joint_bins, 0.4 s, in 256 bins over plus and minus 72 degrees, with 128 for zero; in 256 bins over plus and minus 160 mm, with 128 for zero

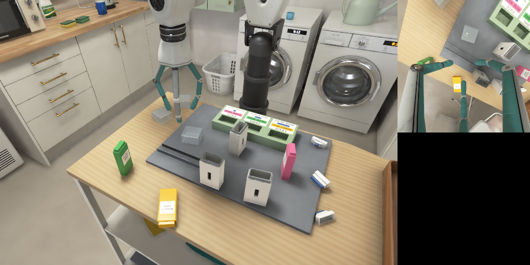R joints 95 26 -102 105 91 -80 -16, 546 -24 208, -1 -1 -100, -8 100 -1, 65, tips 0 -38 200, 34 20 200, -35 20 200. Torso joints 497. Base. Camera 989 346 601, -63 -44 -64, -55 83 -3

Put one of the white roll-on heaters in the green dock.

120 105 128 102 126 130 125 79 128 128 128 128 128 128 129 128 128 131 128 128 128
